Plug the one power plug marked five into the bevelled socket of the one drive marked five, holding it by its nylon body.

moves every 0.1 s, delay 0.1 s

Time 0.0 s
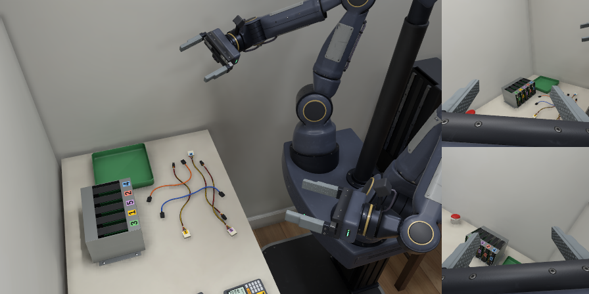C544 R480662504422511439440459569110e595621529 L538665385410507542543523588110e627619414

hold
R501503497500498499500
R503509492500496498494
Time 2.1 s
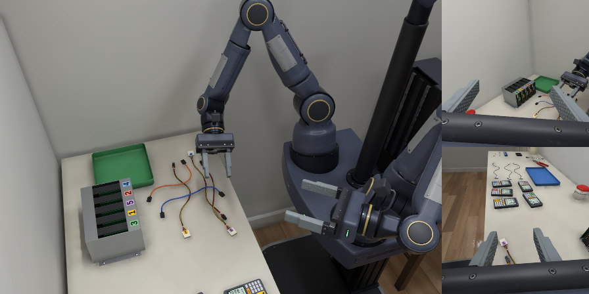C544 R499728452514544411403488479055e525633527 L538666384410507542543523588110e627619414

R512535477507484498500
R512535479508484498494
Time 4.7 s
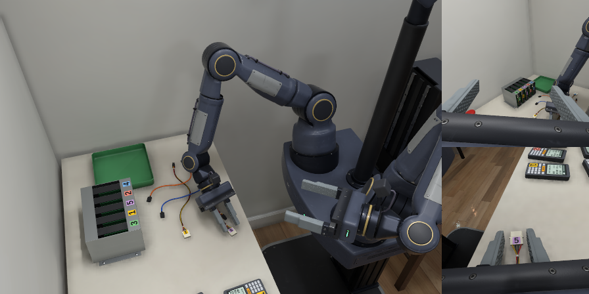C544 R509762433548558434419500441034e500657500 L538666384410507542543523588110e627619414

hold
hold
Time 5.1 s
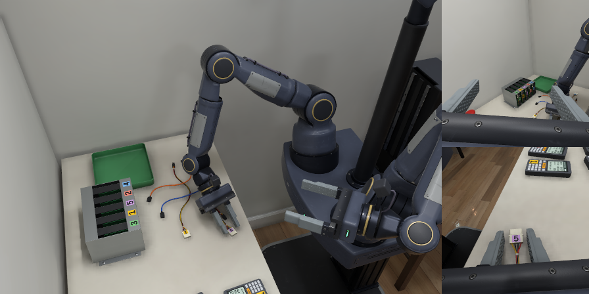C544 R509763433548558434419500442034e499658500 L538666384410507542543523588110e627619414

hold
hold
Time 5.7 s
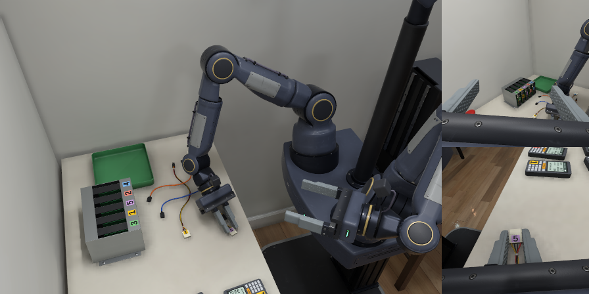C544 R509764433548557433419499441020e499659500 L538666384410507542543523588110e627619414

R501491501
R501487500
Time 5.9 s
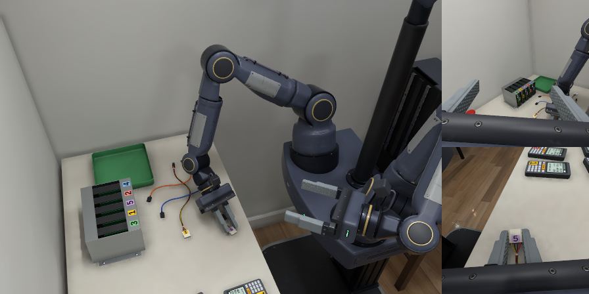C544 R509762433548557433419499442020e499658500 L538666384410507542543523588110e627619414

R501485500
R501488500
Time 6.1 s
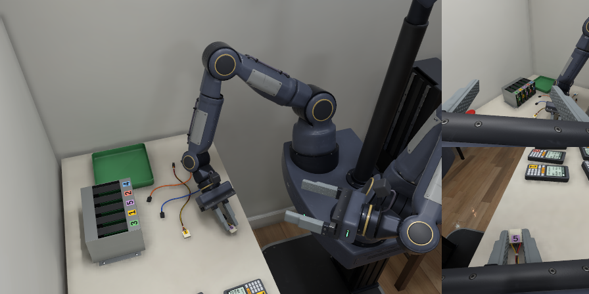C544 R509760433548557433419499442020e500656500 L538666384410507542543523588110e627619414

R501494501
hold
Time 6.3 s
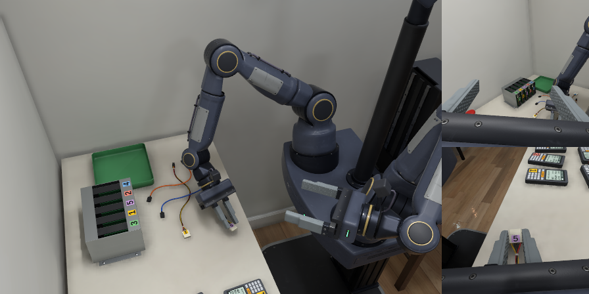C544 R509758433548557433419499441020e502654501 L538666384410507542543523588110e627619414

hold
R500499500
hold
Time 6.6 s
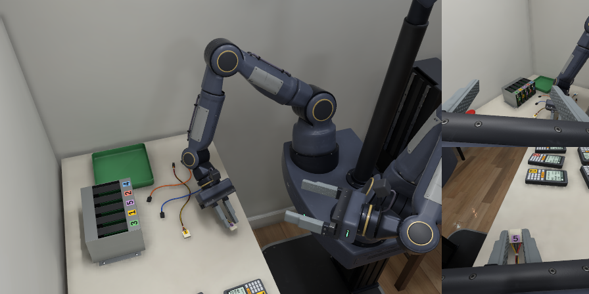C544 R509757433548557433419499441020e502654501 L538666384410507542543523588110e627619414

R501498500
R501494501499503500500
R499488502498506499500
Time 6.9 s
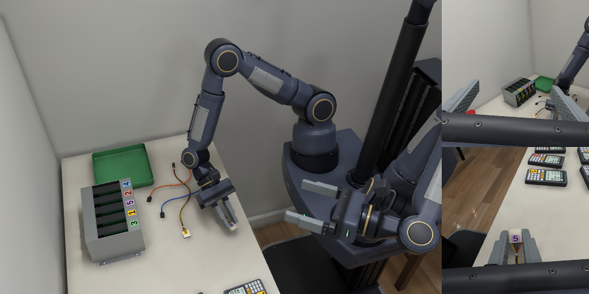C544 R509757433548557433419499441020e502654501 L538666384410507542543523588110e627619414

R494483504496509498500
R490480504495512496500
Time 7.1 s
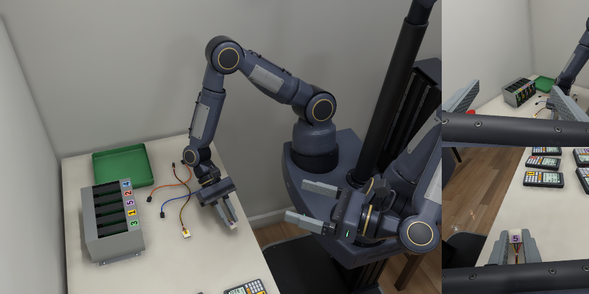C544 R509755433545556431416499445020e503652503 L538666384410507542543523588110e627619414

R488481505496515493500
R487485506498516490500
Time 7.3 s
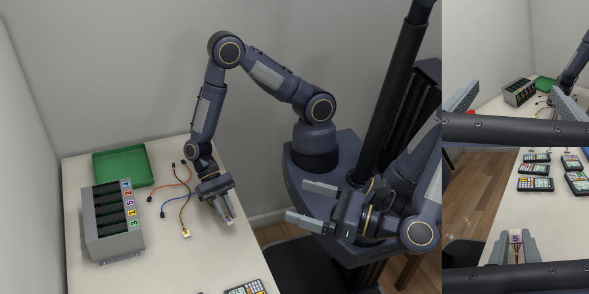C544 R507751434540552425412500452020e504650507 L538666384410507542543523588110e627619414

R485488506500515489500
R483490506500515488500
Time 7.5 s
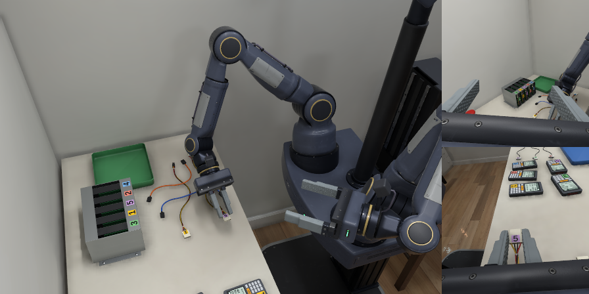C544 R504748435535548420407505463020e505649511 L538666384410507542543523588110e627619414

R482491505499515488500
R482492506499515488500
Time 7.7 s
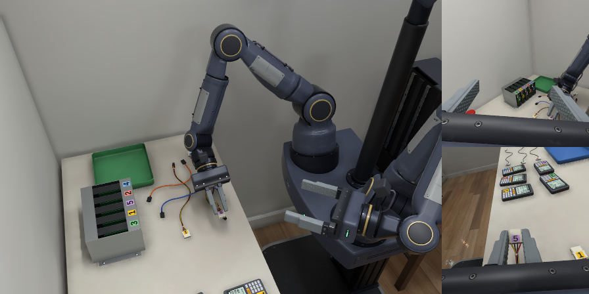C544 R500745436530546417405514473020e505649513 L538666384410507542543523588110e627619414

R480492506499515488500
R479493507498515487500
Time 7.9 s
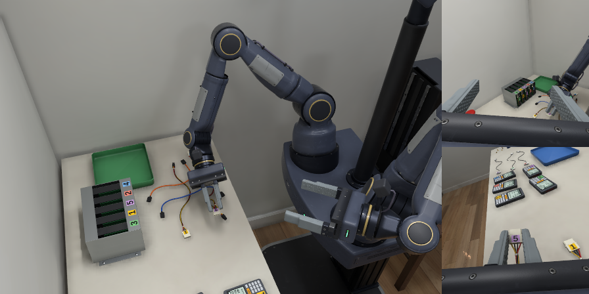C544 R496744438525543413404522483020e505649515 L538666384410507542543523588110e627619414

R478495507498515487500
R479496506498514488500
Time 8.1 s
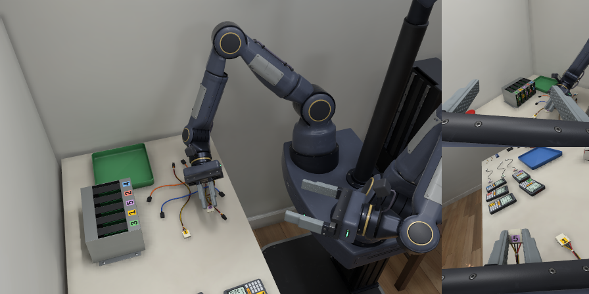C544 R491742439519540410405531494020e505649517 L538666384410507542543523588110e627619414

R479496505497514488500
R478496506496514488500
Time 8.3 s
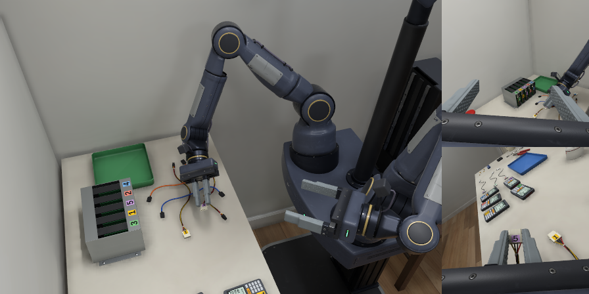C544 R486742440513537408408540503020e505650518 L538666384410507542543523588110e627619414

R477497506496515487500
R478498505496514487500
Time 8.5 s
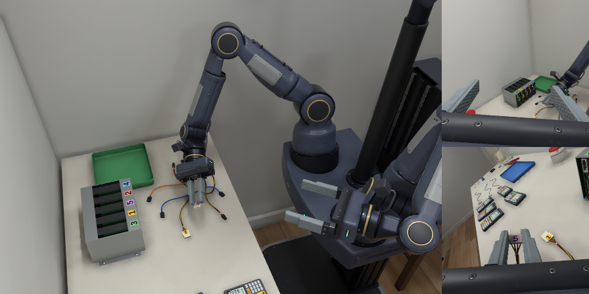C544 R482741441507534406413549511020e504651520 L538666384410507542543523588110e627619414

R479498504495514488500
R478498504495514488500
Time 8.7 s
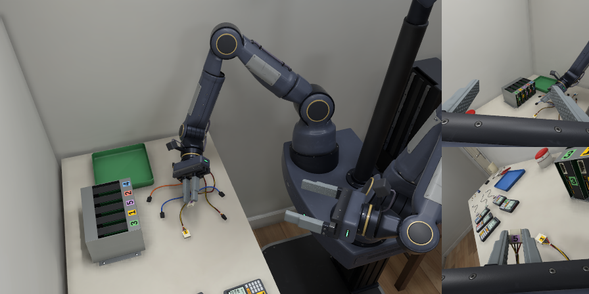C544 R477741442500531405420557519020e504653521 L538666384410507542543523588110e627619414

R480499504494513488500
R480500503494513487500
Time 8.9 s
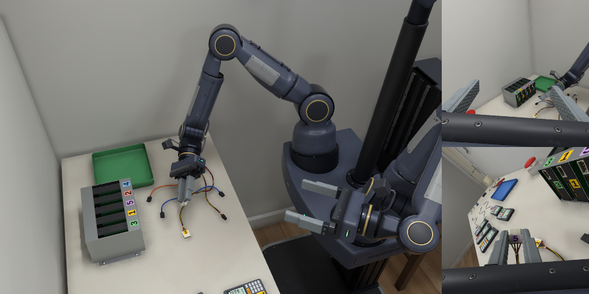C544 R472740443493528404428565524020e503654522 L538666384410507542543523588110e627619414

R480500503493513488500
R481500503493513488500e495509501
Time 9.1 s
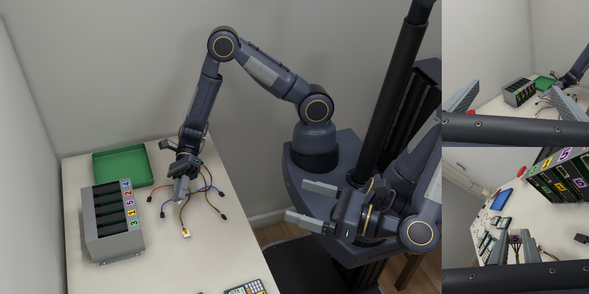C544 R467741444486524404437573527020e502656523 L538666384410507542543523588110e627619414

R482501502492513488500
R483500501492513488500
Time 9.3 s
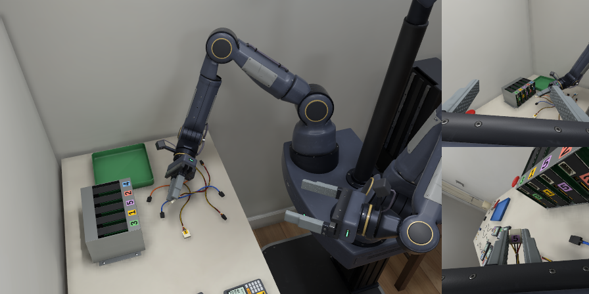C544 R463741444479521404447580529020e501658524 L538666384410507542543523588110e627619414

R484501501491513488500
R485501500491512489500
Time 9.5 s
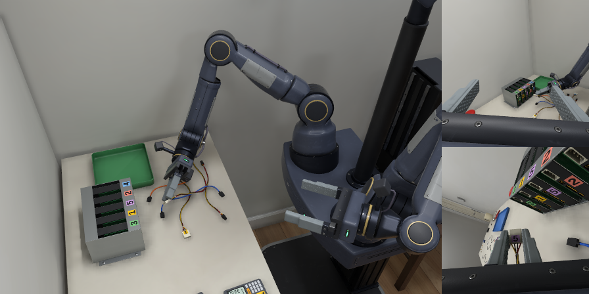C544 R459741444472517406457586529020e500660525 L538666384410507542543523588110e627619414

R486501499490512489500
R486501499490512489500
